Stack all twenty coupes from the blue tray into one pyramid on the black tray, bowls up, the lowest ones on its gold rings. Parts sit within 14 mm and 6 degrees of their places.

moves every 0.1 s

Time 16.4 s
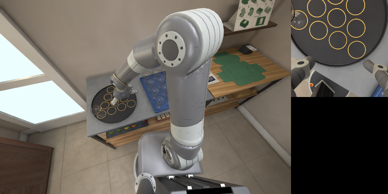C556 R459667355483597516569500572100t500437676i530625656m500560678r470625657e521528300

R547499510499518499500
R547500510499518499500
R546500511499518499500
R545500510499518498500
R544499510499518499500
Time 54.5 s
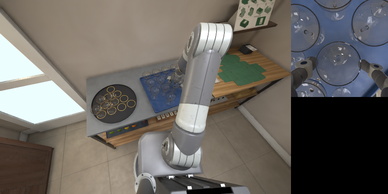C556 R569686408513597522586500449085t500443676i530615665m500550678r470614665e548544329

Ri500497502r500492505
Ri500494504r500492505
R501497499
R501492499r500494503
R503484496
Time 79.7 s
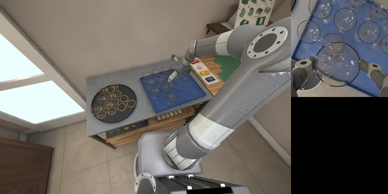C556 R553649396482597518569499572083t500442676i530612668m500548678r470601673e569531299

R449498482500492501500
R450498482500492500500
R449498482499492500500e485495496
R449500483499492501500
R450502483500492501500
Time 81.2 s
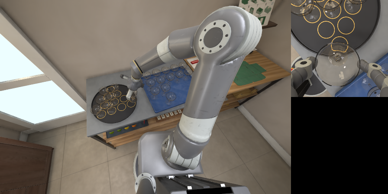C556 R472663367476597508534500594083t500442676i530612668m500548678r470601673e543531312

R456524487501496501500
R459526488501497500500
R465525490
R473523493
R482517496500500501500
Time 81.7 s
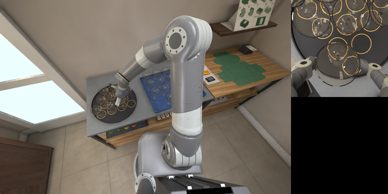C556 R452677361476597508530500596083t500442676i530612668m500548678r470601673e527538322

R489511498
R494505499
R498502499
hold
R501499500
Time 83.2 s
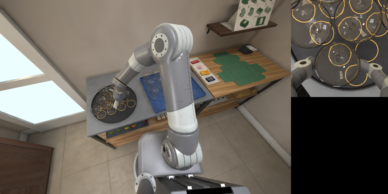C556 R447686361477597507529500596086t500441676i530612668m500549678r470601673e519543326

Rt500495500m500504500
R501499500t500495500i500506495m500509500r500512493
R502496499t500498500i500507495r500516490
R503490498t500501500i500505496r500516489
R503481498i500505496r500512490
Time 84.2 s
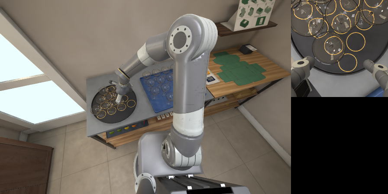C556 R454672365477597508531499595101t500437676i530624657m500561678r470625657e532536320

R543490526500516500500
R542493525500518500500
R539496523500519500500
R537497523500518500500
R535498521500518500500
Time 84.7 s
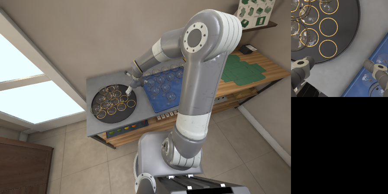C556 R479667380480597515562500578101t500437676i530624658m500561678r470625657e539533315

R533498520500519500500e505498497
R531499519501519500500e503498498
R531500519501518499500e501499499
R530499518500518499500
R529499517500518500500
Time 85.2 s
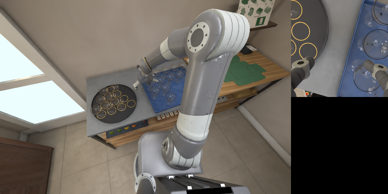C556 R496667391487597521586500552101t500437676i530624658m500561678r470625657e541532314

R529499518501518500500
R529500518501518500500
R528500518500519499500
R528500518500518499500
R529500518501518500500
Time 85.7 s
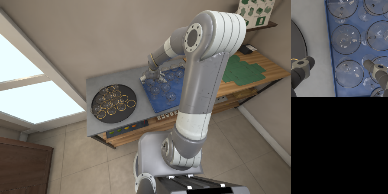C556 R510667400494597524598500522101t500437676i530624658m500561678r470625657e540533315

R530500518501518500500
R531500519500519499500
R531501520500519499500
R532501521500518500500
R534501522501518500500
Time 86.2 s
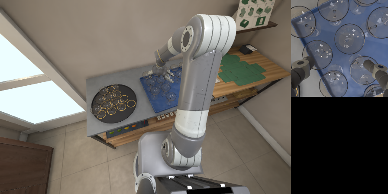C556 R529667412504597525599500483101t500437676i530624658m500561678r470625657e540537321

R538502524501518499500e505511515
R539505525500518499500
R541507526500517500500
R541510526501514500500
R536512523501509499500
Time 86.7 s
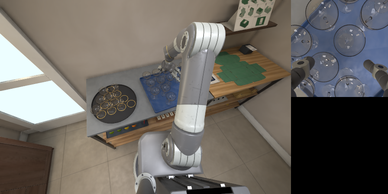C556 R548670425511597523589500455101t500437676i530624658m500561678r470625657e543545331

R528513518501505499500
R519511512
R511508506
R504504502
hold
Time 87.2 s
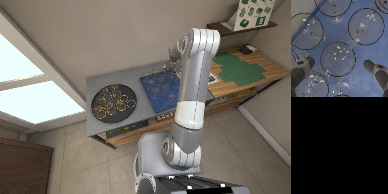C556 R560676432513597522586500449101t500437676i530624658m500561678r470625657e546551337

R500500500500500500500
hold
R500502500t500501500
R499513500t500505500i500499500m500495500r500499501
R499524500t500504500i500501499m500497500r500500499
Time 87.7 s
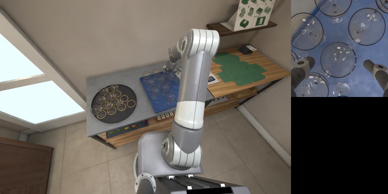C556 R560678433513597522586500449099t500438676i530623658m500560678r470625657e546552338

R500525500t500511500m500490500
R501517500m500488500r500501499
R500508500t500502500m500488500
R500502500t500496500i500501499m500499500r500503497
Rt500501500i500498502m500495500r500499501
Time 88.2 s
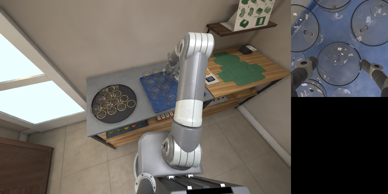C556 R560685433513597522586500449086t500443676i530623659m500552678r470622660e546556341

Ri500494505r500495504
Rt500506500i500492506m500493499r500494505
Rt500506500i500493505m500493499r500494505
Rt500506500i500496503r500494504
Rm500492500
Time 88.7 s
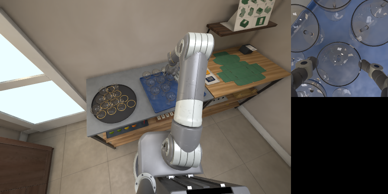C556 R560686432513597522586500449085t500443676i530610669m500551678r470614666e546556341

Rr500497502
Ri500502498r500494503
R501496499
R502490497r500495503
R504481493r500494503
R507473487e507481482
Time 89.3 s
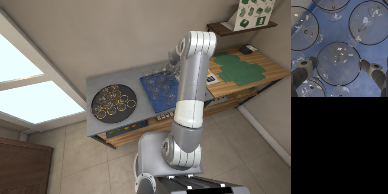C556 R561682431513597523586500449085t500443676i530605672m500551678r470604672e546553338

R511465479500498500500
R513459473500496500500
R510454476499495500500
R504452483499494500500
R489457493499493500500
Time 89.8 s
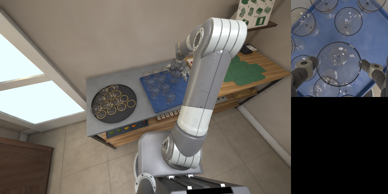C556 R566659420512596524590500455085t500443676i530605672m500551678r470600673e550538321

R475465500499493500500
R459476505499492500500
R450486506500491500500
R446492507500491500500e489500501
R445496506500490501500e489502504
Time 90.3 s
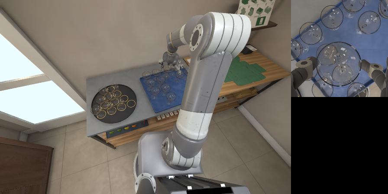C556 R544647421508596525595500470085t500443676i530605672m500551678r470600673e544534317

R446499506500490501500e487503506
R445500505500489500500e487504508
R446501505500489500500
R446502505500489501500
R446502506500488501500
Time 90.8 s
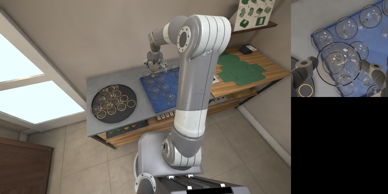C556 R514648424503597526599500490085t500443676i530605672m500551678r470600673e536537321

R446502506500488500500
R446504505500489500500
R446505505501489501500
R447506505501488501500
R448508505500488500500
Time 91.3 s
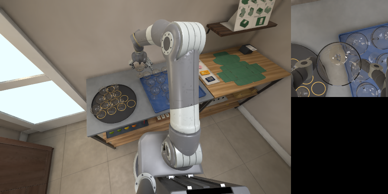C556 R487650426497597526600500510085t500443676i530605672m500551678r470600673e526543328

R448509505500489500500e482519517
R447511506501490501500e482520517
R447512505501490501500e479522516
R448512504501490500500
R447513503500490500500
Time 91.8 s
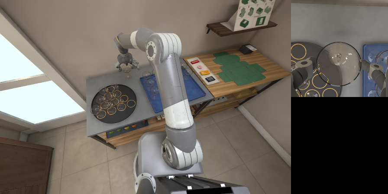C556 R455657429492597524595500532085t500443676i530605672m500551678r470600673e514555337

R448514503500490501500
R449515501501491501500
R449515499501492501500
R450517494501493501500
R452520488501494500500
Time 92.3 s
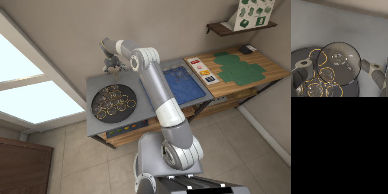C556 R426665428488597522588500547085t500443676i530605672m500551678r470600673e498572341

R460523480501495500500
R468524473500496501500
R479522474e493501496
R488520478e496499497
R494515485e498499498
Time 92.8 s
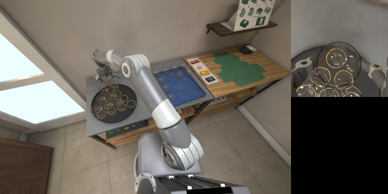C556 R411677417487597522585500552085t500443676i530605672m500551678r470600673e489577339

R497509491
R499503496
hold
hold
R502507497
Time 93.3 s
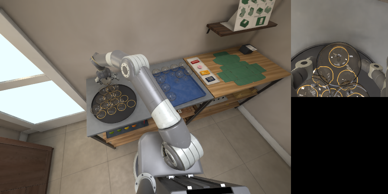C556 R410681413486597522585500552085t500443676i530605672m500551678r470600673e489576339

R503514495
R503512496
R501506498t500504500i500505497m500494500
R501502499501500500500t500501500i500502499m500498500
R501500499502500501500t500499500i500499500m500501500
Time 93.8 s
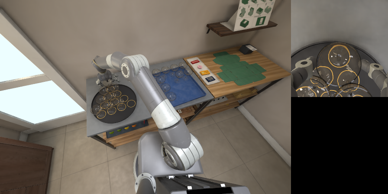C556 R411685412486596522585500552085t500443676i530607671m500551678r470600673e489577339

Rt500498500i500498501m500502500
R500500500t500497500m500503500
Rt500495500m500504500
R500499500t500495500i500510494m500506500r500512493
R499495501t500498500i500514490r500515491
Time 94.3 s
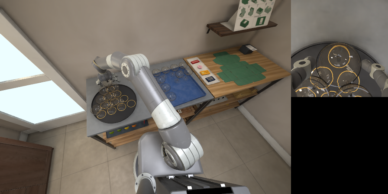C556 R411686412486596524586500552093t500439676i530605672m500555678r470601673e489576338

R498490503i500513490r500516490
R498482502i500511491r500513491
R501475500t500499500i500507494m500502500r500509493
R512473497i500505496r500506495
R526477493500499500500
